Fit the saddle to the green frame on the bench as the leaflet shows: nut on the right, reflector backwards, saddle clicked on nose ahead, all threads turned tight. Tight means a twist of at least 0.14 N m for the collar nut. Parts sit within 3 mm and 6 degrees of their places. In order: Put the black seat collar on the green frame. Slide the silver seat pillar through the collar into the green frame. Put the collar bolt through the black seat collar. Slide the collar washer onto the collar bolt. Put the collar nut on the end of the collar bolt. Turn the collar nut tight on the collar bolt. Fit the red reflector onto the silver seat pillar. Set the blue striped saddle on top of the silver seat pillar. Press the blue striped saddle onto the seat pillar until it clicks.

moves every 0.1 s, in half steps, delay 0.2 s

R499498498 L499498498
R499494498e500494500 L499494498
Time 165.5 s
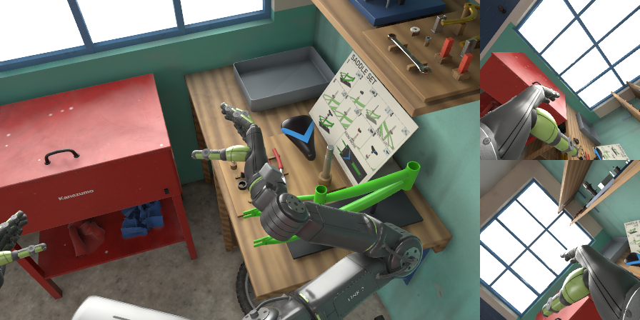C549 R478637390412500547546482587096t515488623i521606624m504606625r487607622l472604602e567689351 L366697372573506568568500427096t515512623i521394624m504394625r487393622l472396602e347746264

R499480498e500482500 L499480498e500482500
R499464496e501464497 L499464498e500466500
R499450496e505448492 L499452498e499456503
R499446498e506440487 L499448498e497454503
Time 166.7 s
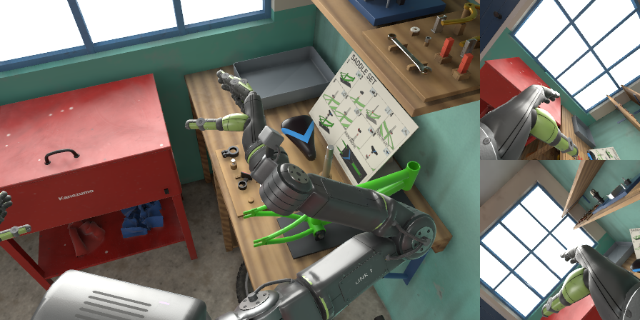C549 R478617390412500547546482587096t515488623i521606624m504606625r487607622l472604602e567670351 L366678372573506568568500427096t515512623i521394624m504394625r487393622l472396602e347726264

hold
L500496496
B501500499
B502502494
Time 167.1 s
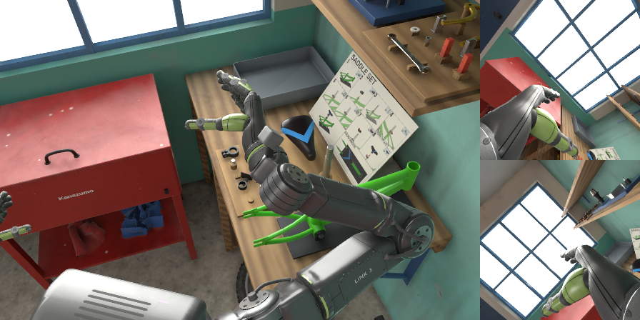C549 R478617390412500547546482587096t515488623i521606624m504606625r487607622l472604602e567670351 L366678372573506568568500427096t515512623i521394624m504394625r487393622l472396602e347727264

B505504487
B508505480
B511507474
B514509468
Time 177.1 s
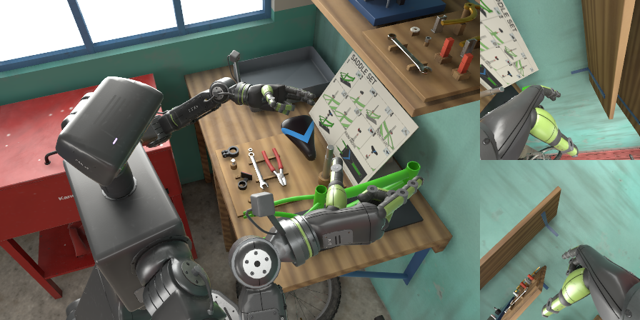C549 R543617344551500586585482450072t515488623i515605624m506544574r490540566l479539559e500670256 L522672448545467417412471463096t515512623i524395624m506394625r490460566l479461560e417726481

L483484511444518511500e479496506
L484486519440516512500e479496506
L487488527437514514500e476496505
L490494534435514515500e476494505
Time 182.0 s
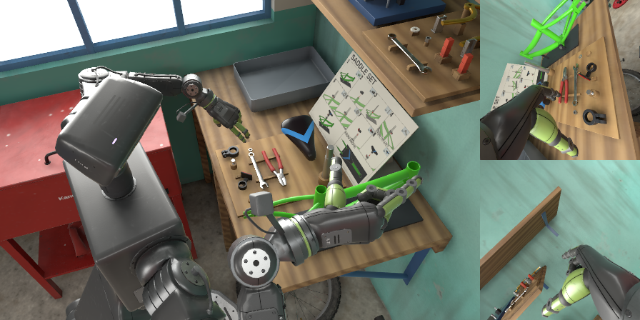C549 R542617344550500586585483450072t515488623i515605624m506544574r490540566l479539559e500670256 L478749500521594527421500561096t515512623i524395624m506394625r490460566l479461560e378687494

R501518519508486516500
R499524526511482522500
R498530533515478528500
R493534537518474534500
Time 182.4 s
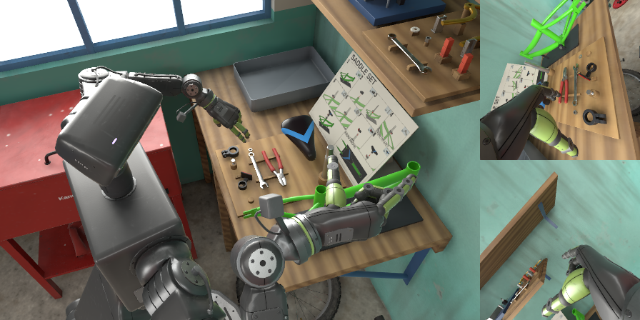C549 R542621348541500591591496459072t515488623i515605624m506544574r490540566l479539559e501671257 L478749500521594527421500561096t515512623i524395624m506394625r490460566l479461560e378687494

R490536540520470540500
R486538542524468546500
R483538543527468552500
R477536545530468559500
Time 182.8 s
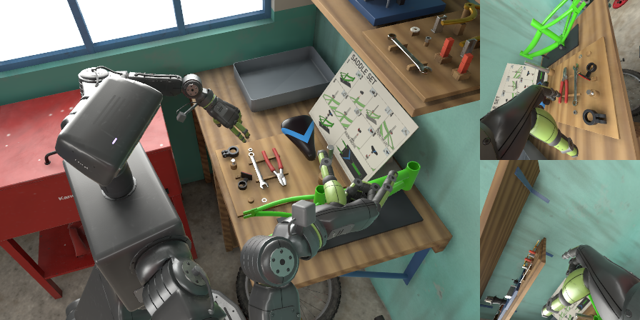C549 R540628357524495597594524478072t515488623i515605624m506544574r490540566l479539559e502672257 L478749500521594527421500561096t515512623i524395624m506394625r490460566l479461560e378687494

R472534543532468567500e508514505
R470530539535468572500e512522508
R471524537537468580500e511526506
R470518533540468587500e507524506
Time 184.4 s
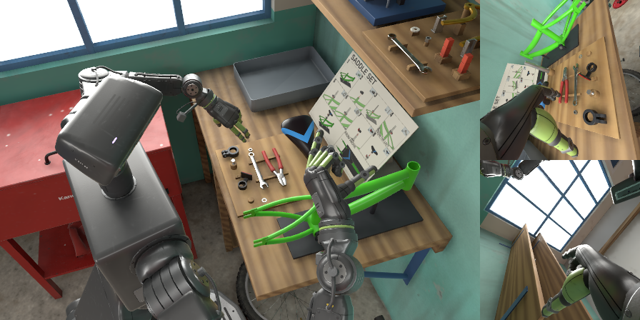C549 R545645376564490577431447550072t515488623i515605624m506544574r490540566l479539559e507693264 L478749500521594527421500561096t515512623i524395624m506394625r490460566l479461560e378687494

R559574503527484629500
R553586503525488625500
R543596505523490624500
R533600507521490621500e493526505
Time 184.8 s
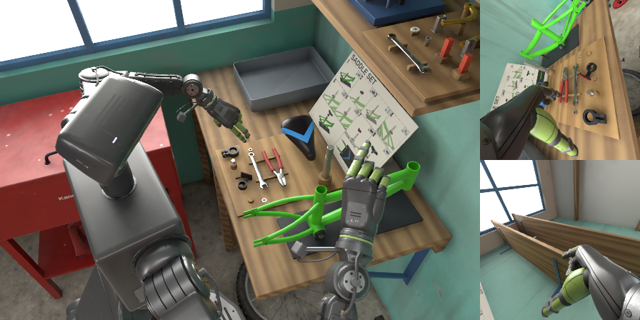C549 R558664377544528585507404528072t515488623i515605624m506544574r490540566l479539559e506700266 L478749500521594527421500561096t515512623i524395624m506394625r490460566l479461560e378687494

R520604507520492617500e492530507
R508606510518494611500e490528506
R497604510516496607500e489522504
R487602510512498603500
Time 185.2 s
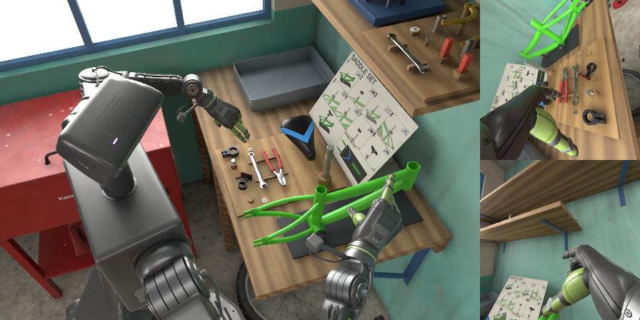C549 R561687379508538592579442517072t515488623i515605624m506544574r490540566l479539559e504706267 L478749500521594527421500561096t515512623i524395624m506394625r490460566l479461560e378687494

R478592509511498594500
R471584507508498587500
R468574506505498580500
R465566505505500573500e491518504
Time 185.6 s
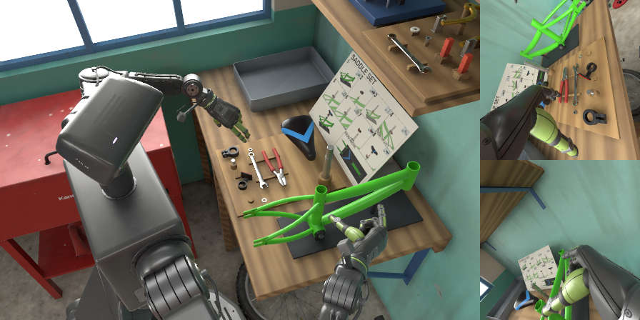C549 R557706381485526595599501515072t515488623i515605624m506544574r490540566l479539559e502709268 L478749500521594527421500561096t515512623i524395624m506394625r490460566l479461560e378687494

R463558504505500567500e489520504
R463548504504498559500e491514504
R467538502502498549500
R471530503501498540500
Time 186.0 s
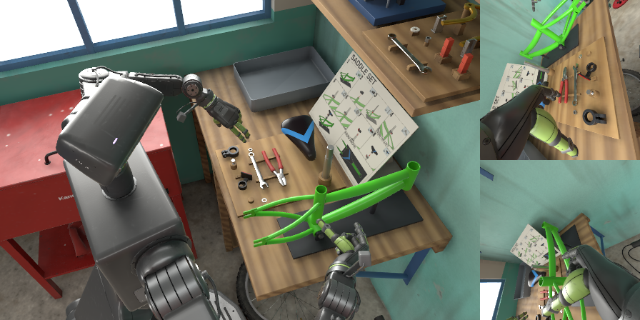C549 R548721383474509596581556517072t515488623i515605624m506544574r490540566l479539559e500713268 L478749500521594527421500561096t515512623i524395624m506394625r490460566l479461560e378687494

R477524501500498532500
R481516501501500523500
R487510501499500515500
R493504498
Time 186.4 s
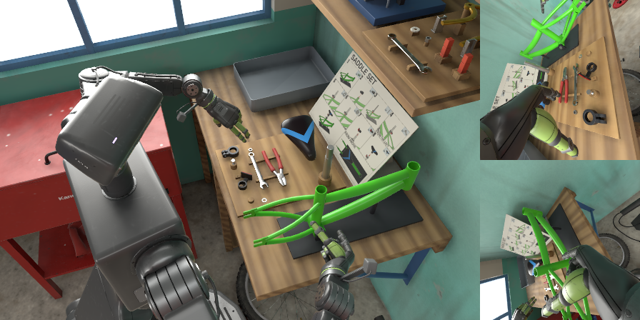C549 R543726383473501596564575518072t515488623i515605624m506544574r490540566l479539559e499714269 L478749500521594527421500561096t515512623i524395624m506394625r490460566l479461560e378687494

R497500499501500502500
hold
hold
hold
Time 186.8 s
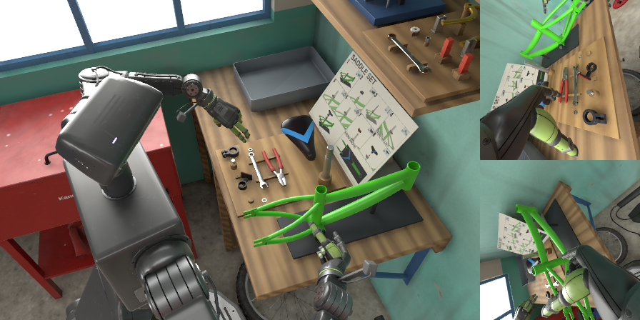C549 R542727384473500596562577518072t515488623i515605624m506544574r490540566l479539559e498715269 L478749500521594527421500561096t515512623i524395624m506394625r490460566l479461560e378687494

hold
R499496498
R499496496
R499496496
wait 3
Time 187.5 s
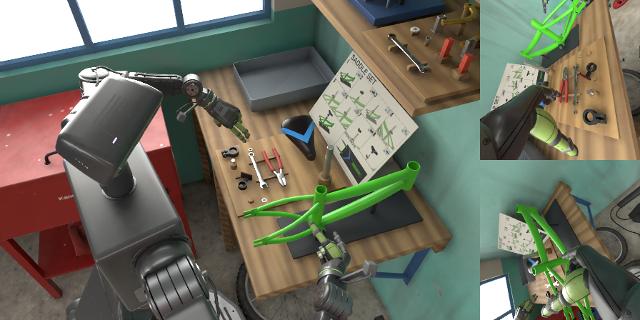C549 R542727383473500596562577518072t515488623i515605624m506544574r490540566l479539559e498714268 L478749500521594527421500561096t515512623i524395624m506394625r490460566l479461560e378687494

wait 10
Rt500503501i500494501 L499504498t500497501i500504501m500504500
Rt500512501i500483498 L499510498t500488501i500515501m500512500
Ri500483497 L497514499m500512500
Rt500512500i500485489 L498516501t500487500i500511500m500512500
Rt500509496i501487485 L500520500t500489500m500512500
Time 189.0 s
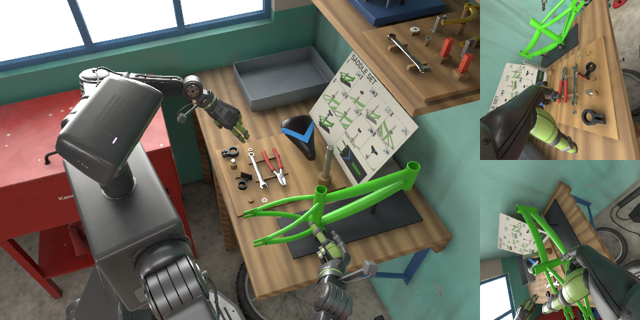C549 R542727383473500596562577518054t515498625i515590623m506544574r490540566l479539559e498714268 L478751500521594527421500561082t515502625i524408626m506404625r490460566l479461560e379688494

Rt500511490i501489487 L499524498t500494500i500505500m500505500
Rt500512483i501490493 L499524498501500502500t500494500m500505500
Rt500510485i501491498 L499524498t500499500i500499500m501500500
Rt501511491i501495500 L497524499t500485499i499505500m500508499r500499498l500499498
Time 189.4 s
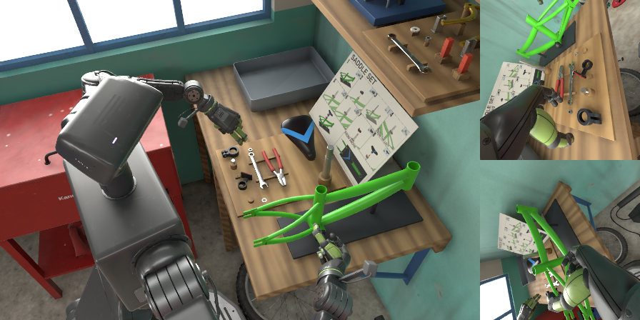C549 R542727383473500596562577518033t516512615i516575608m506544574r490540566l479539559e498714268 L478756500521594527421500562065t515493624i524414626m506413625r490460566l479461560e379691494

Rt501510497i500496500 L497522499t500499500i500501500m500501500r500499500l500500499
Rt500503499i500496499 L499518498t501482498i499511499m500509498r500499498l500500498
Rt501511497i503486494m500500497r500500498l500500498 L499514498t500506501i501500500m500498501r500500501l500500501
Rt500501500i500499500m500499500r499500500l500500501 L498510501t500506500
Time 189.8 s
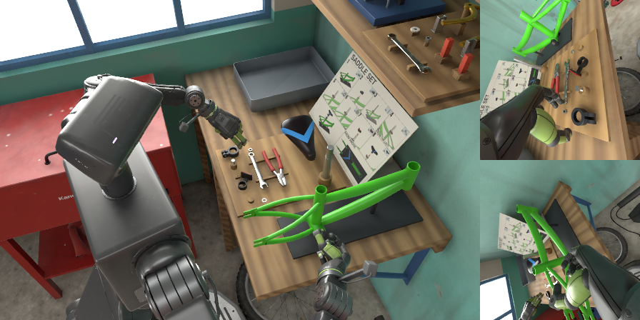C549 R542727383473500596562577518019t516522606i517569608m506544574r490540566l479539559e498714268 L478761500520594527421500562054t515486624i523416626m506417625r490460566l479461559e380694493

Rt501502501m500500501r500500501l500500501 L500508500m500495501
Rt500499501 L499504498i500498500m500498500
hold
hold
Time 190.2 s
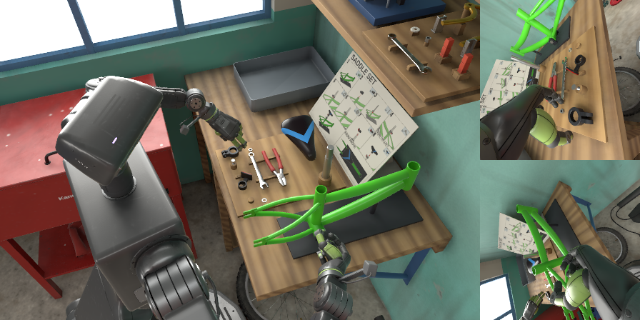C549 R542727383473500596562577518014t517526606i518566607m506543574r490540566l479539560e498714268 L478764500520594527421500562059t515490624i524416626m506416626r490460566l478461560e380696493

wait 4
L499494498
hold
hold
hold
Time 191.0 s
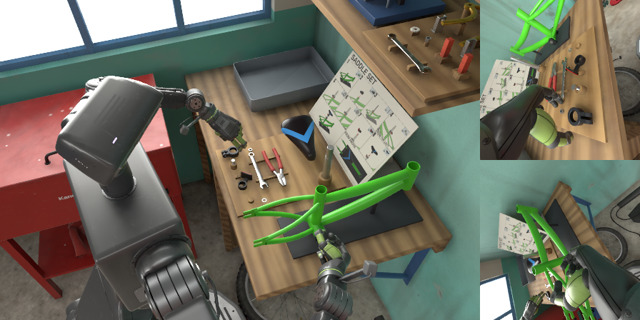C549 R542727383473500596562577518014t517526606i517567607m506544575r490540566l479539560e498714268 L478763500520594527421500562060t515491624i524416626m506415625r490460566l478461560e380695493

L494514496
L490528491499500498500
L493530492
L497526497
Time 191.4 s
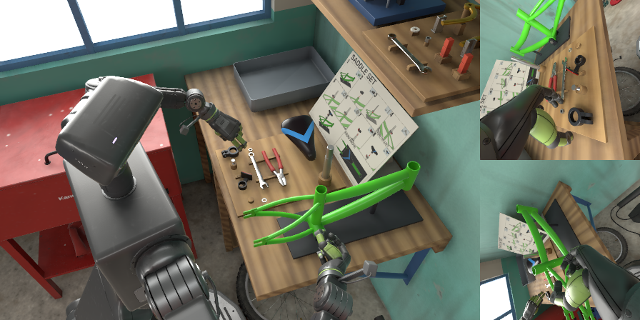C549 R542727383473500596562577518014t517526606i517567607m506544575r490540566l479539560e498714268 L477766499521594527421500561060t515491624i524416626m506415625r490460566l478461560e380696492

L500524500
L500522500
L500512500
hold
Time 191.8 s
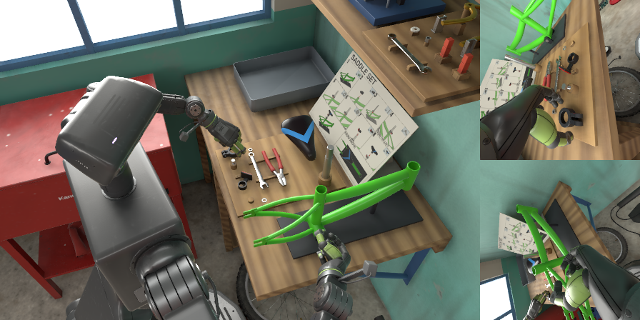C549 R542727383473500596562577518014t517526606i517567607m506544575r490540566l479539560e498714268 L477771499521594527421500562060t515491624i524416626m506415625r490460566l478461560e380699492

hold
Lt500493500i500506500m500506500
Lt500487500i500512500m500512500
Lt500487500i500512500m500512500
Lt500489500i500512500m500512500
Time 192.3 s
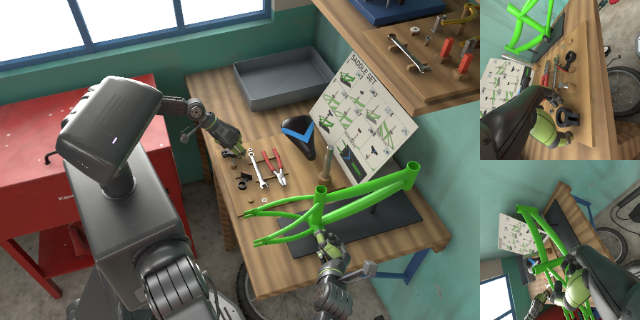C549 R542727383473500596562577518014t517526606i517567607m506544575r490540566l479539560e498714268 L477773499521594527421500562054t515488624i524419626m506418626r490460566l478461560e381700491

Lt500498500i500506500m500506500
Lt500498499i499502499m500502499
Lt501487497i499505498m500505497r500500497l500500498
Lt502476494i499509497m500509496l501500497
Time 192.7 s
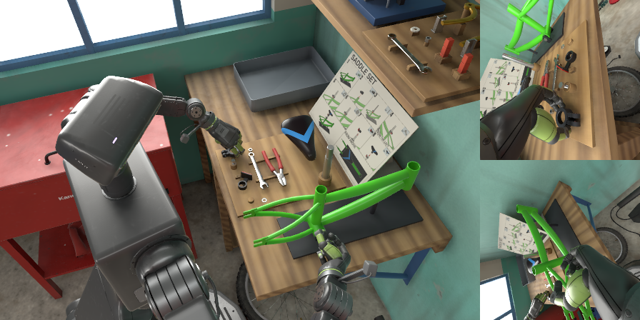C549 R542727383473500596562577518014t517526606i517567607m506544575r490540566l479539560e498714268 L477773499521594527421500562036t515480625i524429626m506428626r490460566l478461560e381700491

Lt502474493i499511497m499511496r500500497
Li499512497m499513496r500500497l501499497
Lt502475493i498513497r500500497
Lr500500497l500500498
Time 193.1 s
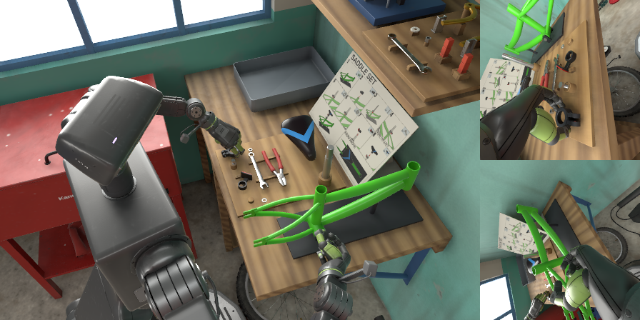C549 R542727383473500596562577518014t517526606i517567607m506544575r490540566l479539560e498714268 L477773499521594527421500562034t515478624i524430625m506429625r490460563l479460557e381700491

Lr500500497l500500498
L499494498
L499474496i499512497r500499497l500499498
L501450491
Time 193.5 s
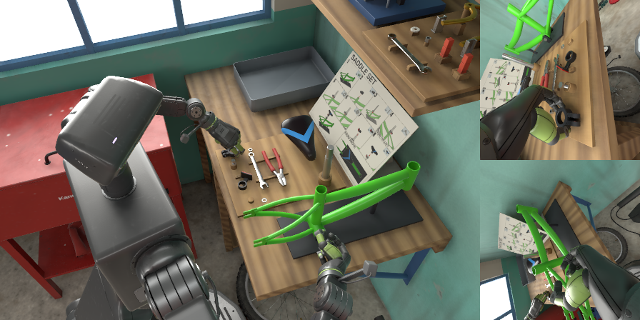C549 R542727383473500596562577518014t517526606i517567607m506544575r490540566l479539560e498714268 L477773499521594527421500562034t515478624i524430625m506429625r490460559l479460554e381700491

L514428475
L529416459r499499498l500499498
L538412449
L543412445
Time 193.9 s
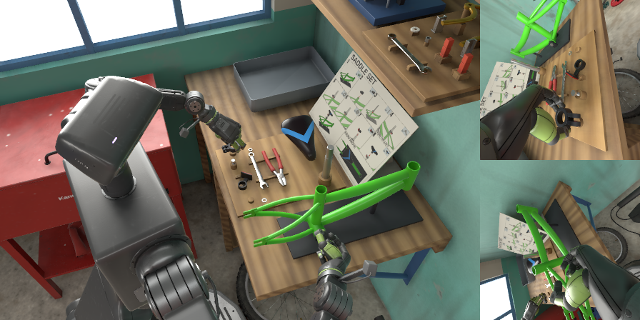C549 R542727383473500596562577518014t517526606i517567607m506544575r490540566l479539560e498714268 L479761495521594527421500562034t515478624i524430625m506429625r490459557l478459552e380695493

L545414444m500512496r500498499
L543414445
L542414443
L543414440
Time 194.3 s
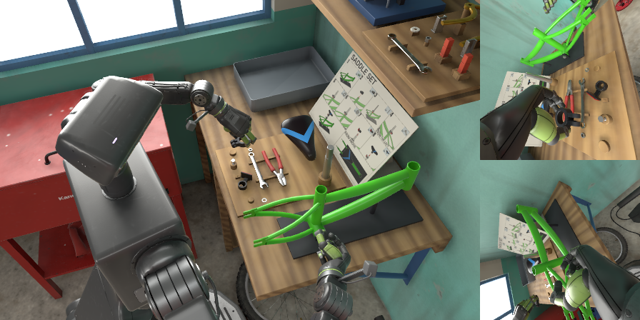C549 R542727383473500596562577518014t517526606i517567607m506544575r490540566l479539560e498714268 L489742483521594527421500562034t515478624i524430625m506429625r490457556l478458551e386697494

L547416439
L549420438
L549424434
L552430430
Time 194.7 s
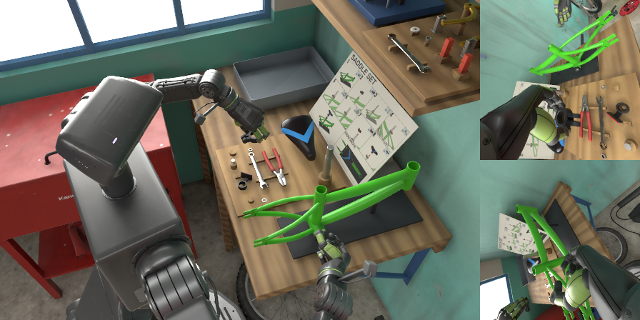C549 R542727383473500596562577518014t517526606i517567607m506544575r490540566l479539560e498714268 L499724471521594527421500562034t515478624i524430625m506429625r490457556l478458551e401702495

L556440424
L559450421
L561462418
L564476417500500500500
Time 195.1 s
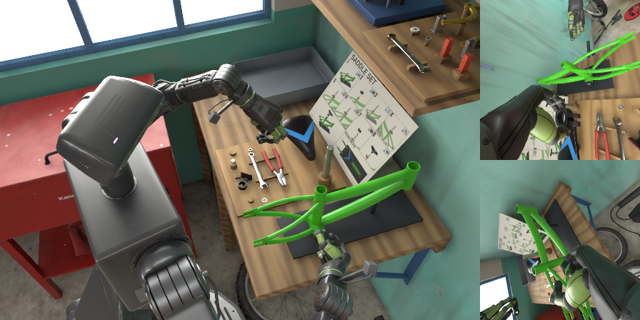C549 R542727383473500596562577518014t517526606i517567607m506544575r490540566l479539560e498714268 L513709453521594527421500562034t515478624i524430625m506429625r490457556l478458551e433702492

L565494414
L565508414
L564516417
L564518417
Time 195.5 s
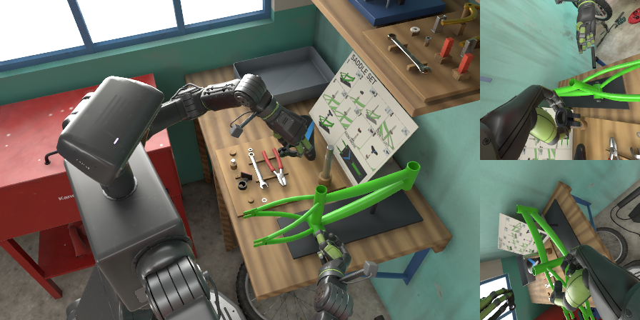C549 R542727383473500596562577518014t517526606i517567607m506544575r490540566l479539560e498714268 L528707434520594527421499561034t515478624i524430625m506429625r490457556l478458551e454700481

L560522423
R496498501 L551526433
L531532458
L512532482
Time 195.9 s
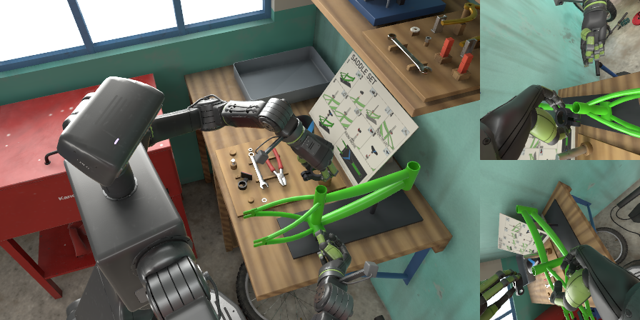C549 R542727383473500596562577518014t517526606i517567607m506544575r490540566l479539560e498714268 L540712419520594527421499561034t515478624i524430625m506429625r490457556l478458551e465700471

L502520499
L496506501
hold
hold
